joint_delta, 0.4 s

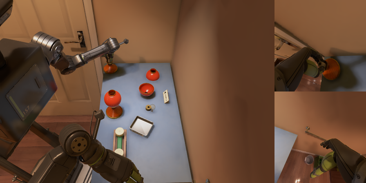R joints 77 41 -58 114 -125 99 -120, 497 -154 389, 0 0 -100, 100 0 0, 96, tips 15 -12 123, 21 106 124, 4 106 125, -13 107 122, -28 104 102. L joints -17 28 50 94 -7 -105 89, 110 665 95, -1 1 -100, 77 -64 -1, 12, tips 15 -34 123, 24 -61 125, 6 -62 124, -10 -43 56, -22 -41 51. Torso joints 437. Base. Camera 609 -373 1054, -18 63 -75, 96 28 1

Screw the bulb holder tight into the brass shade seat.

R500501500500500499499500 L528504474496488485511488t502481493i498509497m500510496r500500500l501501501 B500500500
